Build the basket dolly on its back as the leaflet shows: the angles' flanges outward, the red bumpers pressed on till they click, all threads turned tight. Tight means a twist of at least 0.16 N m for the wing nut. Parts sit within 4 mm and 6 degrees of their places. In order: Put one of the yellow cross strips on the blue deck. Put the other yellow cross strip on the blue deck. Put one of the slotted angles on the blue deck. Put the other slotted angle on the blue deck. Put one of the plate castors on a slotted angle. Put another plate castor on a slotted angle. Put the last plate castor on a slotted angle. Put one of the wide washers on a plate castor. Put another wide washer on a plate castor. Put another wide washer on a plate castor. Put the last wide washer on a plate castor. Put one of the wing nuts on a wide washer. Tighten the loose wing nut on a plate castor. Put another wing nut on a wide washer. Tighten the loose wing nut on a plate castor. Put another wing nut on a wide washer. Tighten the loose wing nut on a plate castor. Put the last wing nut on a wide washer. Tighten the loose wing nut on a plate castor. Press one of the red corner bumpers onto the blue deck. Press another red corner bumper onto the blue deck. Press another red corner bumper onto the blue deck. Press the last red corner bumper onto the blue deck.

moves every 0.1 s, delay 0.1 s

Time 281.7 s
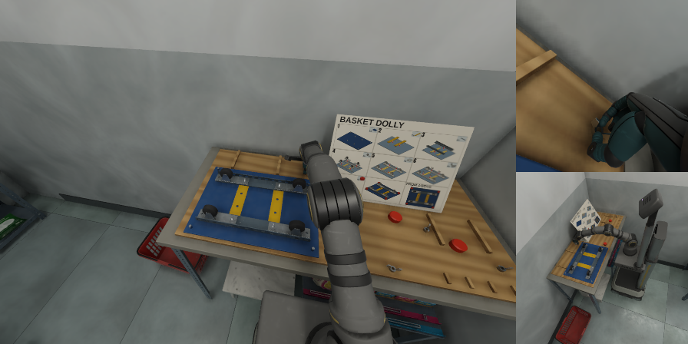C545 R551651401500600500544500590005t514526591i515550592m505537563e534577303 E511545

Rt501503499i501496499
Ri500497499m500500497
Rt499501500i500498500m500500497
Ri500498499
hold
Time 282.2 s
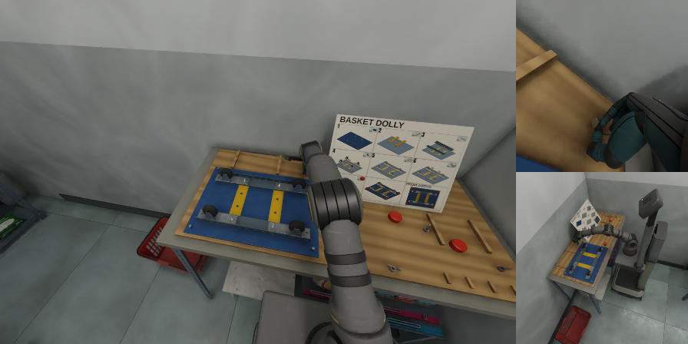C545 R551651401500600500544500590005t515526590i515550591m505537558e534577303 E511545

R501499500
R501493500
R499485500500499501500
R490476501500490501500t500503499i500497499
R479469501500479501500
